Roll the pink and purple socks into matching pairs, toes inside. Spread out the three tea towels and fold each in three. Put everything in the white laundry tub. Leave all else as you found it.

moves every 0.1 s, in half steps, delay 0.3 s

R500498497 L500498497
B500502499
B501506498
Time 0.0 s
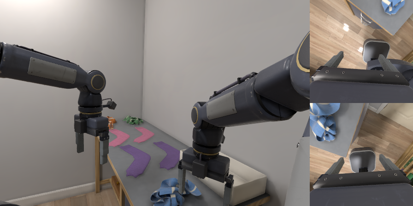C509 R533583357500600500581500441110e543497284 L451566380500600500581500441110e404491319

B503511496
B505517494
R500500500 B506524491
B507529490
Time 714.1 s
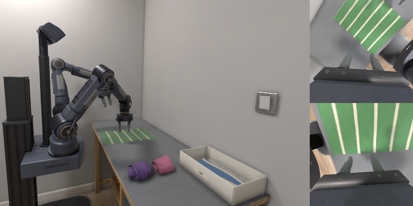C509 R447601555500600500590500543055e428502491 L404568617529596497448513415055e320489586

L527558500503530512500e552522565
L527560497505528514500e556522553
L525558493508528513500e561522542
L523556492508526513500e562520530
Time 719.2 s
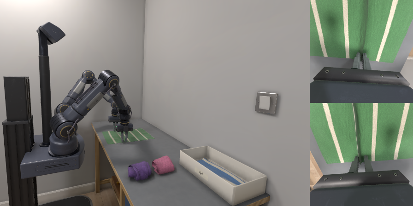C509 R447620556500600500591500542016e434508499 L418620616500600500409500458007e361507616

hold
hold
R500506497
hold
R500504497
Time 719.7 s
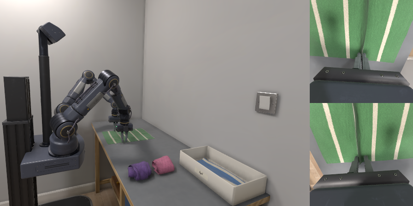C509 R447620556500600500591500542008e433508499 L418620616500600500409500458003e361507616

R500504497500500500495
hold
hold
hold
hold
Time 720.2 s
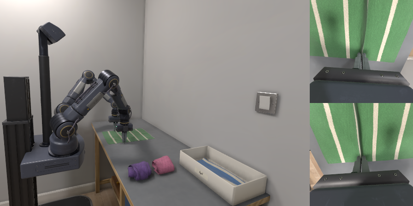C509 R447620555500600500591500542003e433508499 L418620616500600500409500458003e361507616

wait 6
L498506499
hold
hold
R501506498 L497504498
hold
hold
hold
R504500501 L502498501
R508492503 L506492502
R514482505 L514482505
R517472507 L519470508
R523468509 L522466511
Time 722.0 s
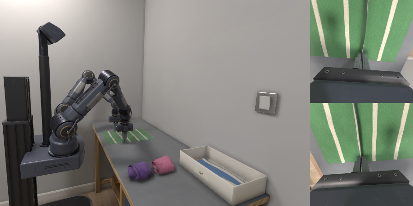C509 R448619556500600500591500542003e433509499 L419619616500600500409500458003e361508616

R525466510502502501500 L525466510
R526464512 L527464510
R526464512500500500500 L526464512
R526466512 L526466512
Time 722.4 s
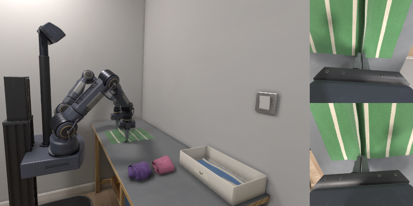C509 R453613558500600500591500542003e434508497 L424613619500600500409500458003e361507615

R526466512 L528466513
R526466512 L528466513
R528468513 L526468512
R529468514 L529468511
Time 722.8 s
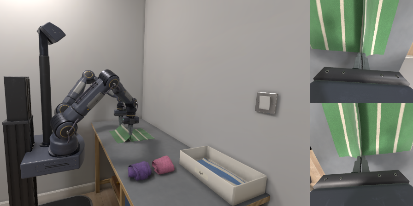C509 R459605561500600500591500542003e434508497 L430605622500600500409500458003e362507615

R528470513 L529470511
R531470512 L529468514
R532468513501500498500 L531468515
R532468513 L532470513501500498500
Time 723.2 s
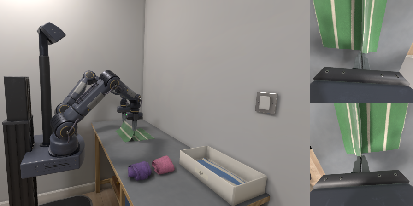C509 R465598564500600500591500542003e435509498 L436598624500600500409500458003e365508615

R533470516501500498500 L534470515
R533478516501500498500 L534476515
R534484515 L534484515501500498500
R532500513500500497500 L532498513502500497500
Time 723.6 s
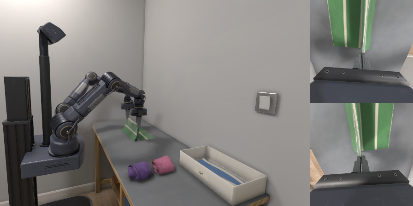C509 R473592567501600500591499542003e436512501 L444592628501600500409501458003e369511614

R531514512501500496500 L529512514502500497500
R528528513502500497500 L529528514502500497500
R529534511502500497500 L528534513502500497500
R529536511504500495500 L526536512502500497500
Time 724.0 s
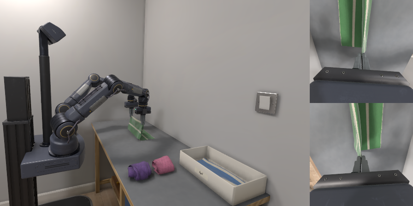C509 R480591571502600501591498542003e438516505 L451591631502600501409502458003e375515615

R526536512 L526536512502500494500
R525536510502500497500 L525538510
R522536511501500496500 L523536512502500497500
R523536509501500496500 L523536509502500497500
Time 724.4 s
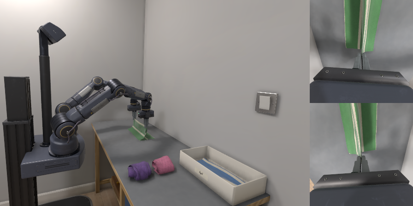C509 R487599574504600502591495542003e442522508 L457599634504600502409505458003e380521616

R523536509502500497500 L521534508501500496500
R521538508502500497500 L520536510502500497500
R521538508 L520538510
R519534508 L521534508501500498500
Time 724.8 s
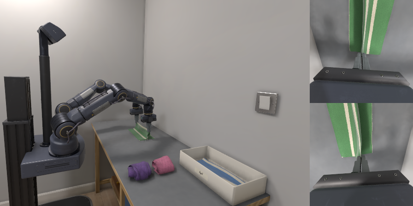C509 R492608576507600503591492542003e444528512 L463608637507600503409507458003e385527617

R515530506 L517530507
R511522505 L511522505
R506514502 L506514502
R501508498 L503508500
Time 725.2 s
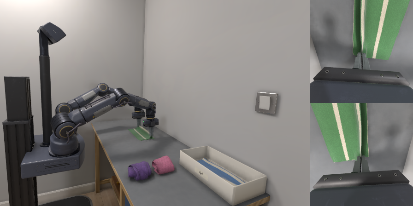C509 R496616578508600504590492542003e446536515 L467616639507600504410508458003e390534617

hold
R498500499
hold
hold
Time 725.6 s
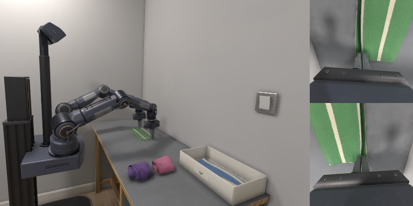C509 R498618579508600504590491542003e447537516 L469618640508600504410508458003e391536617

R509500504500500500540 L510498503500500500540
R521498508500500500540 L521498508500500500540
R525498510500500500540 L523498509500500500540
R517496507501500498538 L517496507500500500540
R508496503 L508496503501500498537
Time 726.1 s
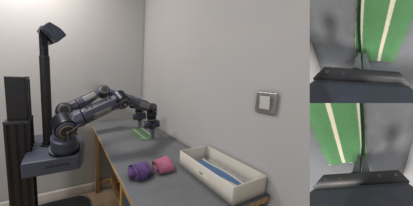C509 R499618580508600503590492542003e447541518 L470617640507600504410508458003e394539617

hold
R498498499500500500500
hold
hold
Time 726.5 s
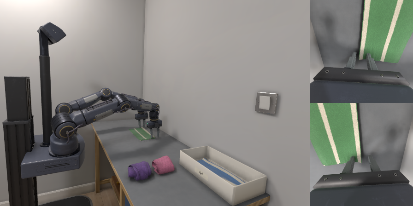C509 R502617581508600504590491542046e447544520 L473617642508600504410508458047e396541616

hold
hold
hold
R498498496
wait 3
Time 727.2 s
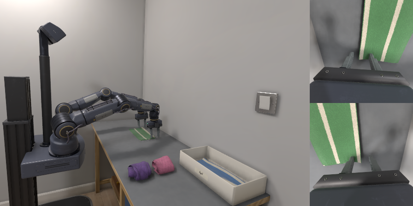C509 R502617581508600504590491542046e447544520 L473617642508600504410509458047e395541616

R497486498 L498486499
R497472498 L497472498
R494462495 L494462495
R487462493 L489460492
R474466488 L476466485
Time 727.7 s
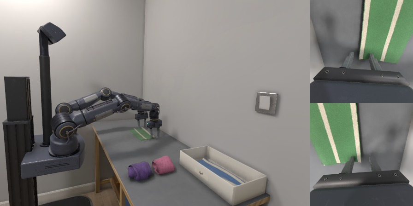C509 R502615581508600504590491542046e447543520 L473616642508600504410509458047e395540616

R457478481 L459478478498498499500
R443486473500498500500 L442486471
R437492472 L437490467
R439496471 L439496468
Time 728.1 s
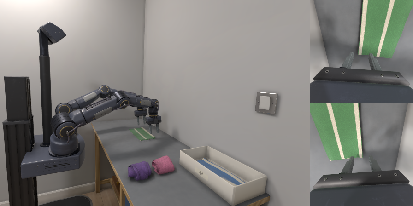C509 R498608579508600504590491542046e445533515 L470609640508600504410509458047e389531616

R446502476 L447504471
R450510476 L451512472500498500500
R454516479500498500500 L453514473
R465514484 L465512480
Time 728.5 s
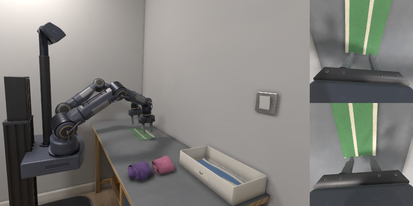C509 R486607574508600504590491543046e441521508 L457607633508600504410509457047e379520617

R475510490 L477510488
R487504493 L487506493
hold
hold
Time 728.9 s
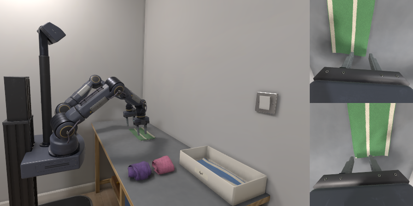C509 R477610570508600504590491543046e439517505 L448610628509600504410509456047e374515616

hold
R500514500501500498500 L500512500
R501528498 L502524501501500498500e510518510
R501534498 L503532502e512520511
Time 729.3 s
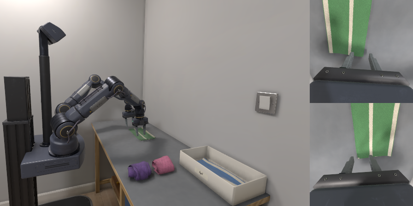C509 R476611570508600504590491543046e439517505 L447611628508600504410509456047e374515616

R502528501 L502528501e514518508
R500516500 L500516500e509512504
hold
R498498499
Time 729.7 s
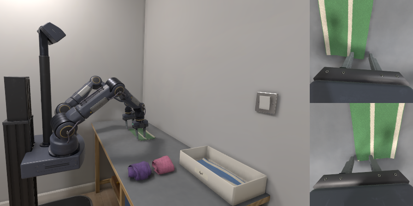C509 R476617570509600504590490543046e441519507 L448617629509600504411510456047e376518618

hold
hold
hold
R498500499 L500500500
R500502497 L500502500
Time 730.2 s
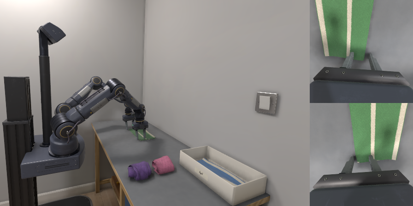C509 R476618570509600504590490543046e441520507 L448618629509600504411510456047e376519618

R500504497 L500504497
R498506499 L500506497
R500504500
L500502500
hold
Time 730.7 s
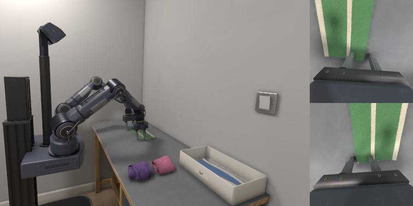C509 R476619570509600504590490543046e441520507 L448619629509600504410510457047e376519618

hold
R500502500501500498460 L500500500500500500460
R503502500501500498460 L502500501500500500460
R506502502501500498460 L506500502501500498460
R509502504 L508500503
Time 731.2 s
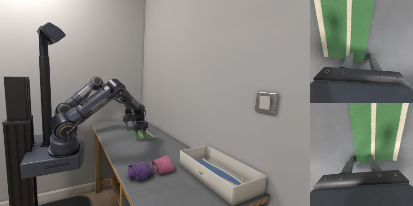C509 R476619570509600504590490543046e441520507 L448619629509600504411510456047e376520618

R509502504500500500460 L509500504
R508502503 L509500504500500500467
R509502501 L506500502
R507504500 L503502500
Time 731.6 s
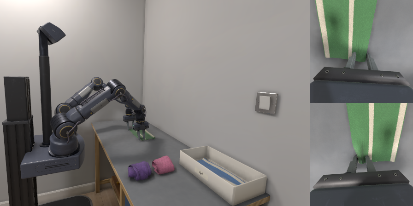C509 R478619571509600504590490543012e442522508 L450619630509599504411510456019e377521619

L503504500
hold
hold
hold
